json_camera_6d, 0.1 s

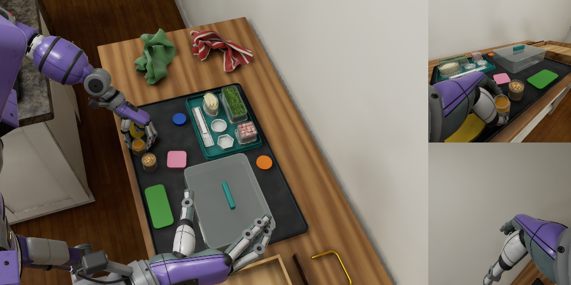R 17 97 552, 37 -70 61, 93 29 -23, 96, tips 15 -12 123, 21 106 124, 4 106 125, -13 107 122. L -232 7 1167, -3 89 46, -100 0 -5, 35, tips 15 -22 124, 24 -72 125, 6 -72 125, -10 -40 62. Base. Camera 1897, 4 -53 -85
{"right": {"position": [0.017, 0.097, 0.552], "rotation": [0.020, -0.649, -0.760, 0.929, 0.293, -0.226], "gripper": 0.096, "thumb": [0.015, -0.012, 0.123], "index": [0.021, 0.106, 0.124], "middle": [0.004, 0.106, 0.125], "ring": [-0.013, 0.107, 0.122]}, "left": {"position": [-0.232, 0.007, 1.167], "rotation": [0.041, 0.463, -0.885, -0.999, -0.004, -0.048], "gripper": 0.035, "thumb": [0.015, -0.022, 0.124], "index": [0.024, -0.072, 0.125], "middle": [0.006, -0.072, 0.125], "ring": [-0.010, -0.040, 0.062]}, "base": [0.000, 0.000, 0.000]}

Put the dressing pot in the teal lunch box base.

{"right": {"position": [0.017, 0.097, 0.552], "rotation": [0.020, -0.649, -0.760, 0.929, 0.293, -0.226], "gripper": 0.096, "thumb": [0.015, -0.012, 0.123], "index": [0.021, 0.106, 0.124], "middle": [0.004, 0.106, 0.125], "ring": [-0.013, 0.107, 0.122]}, "left": {"position": [-0.232, 0.007, 1.166], "rotation": [0.040, 0.463, -0.885, -0.999, -0.004, -0.048], "gripper": 0.020, "thumb": [0.016, -0.042, 0.120], "index": [0.023, -0.062, 0.124], "middle": [0.006, -0.062, 0.122], "ring": [-0.010, -0.040, 0.059]}, "base": [0.000, 0.000, 0.000]}
